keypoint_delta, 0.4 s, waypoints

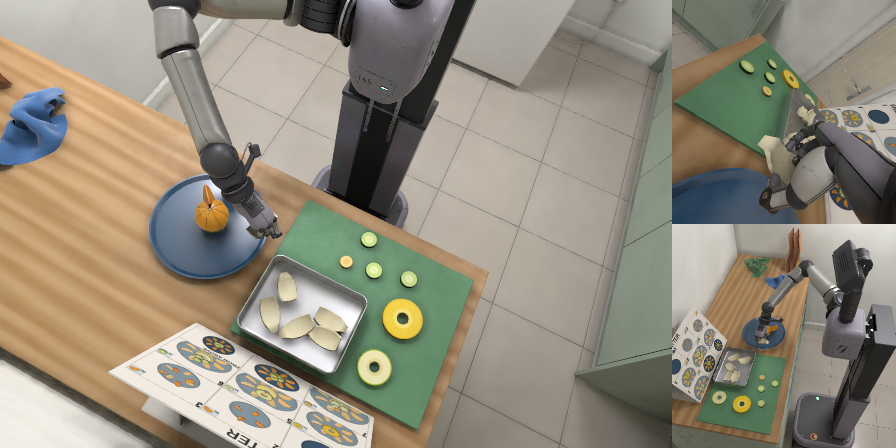R -70 933 422, -1 100 1, 73 1 -69, 22, tips 13 15 90, 13 63 92, 5 37 58, -8 35 51. Base. Camera 1016, 9 90 42, 100 -10 0

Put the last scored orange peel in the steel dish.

R582500386509500481494499514t501504500i501494499m500500500r500500499 B500500500
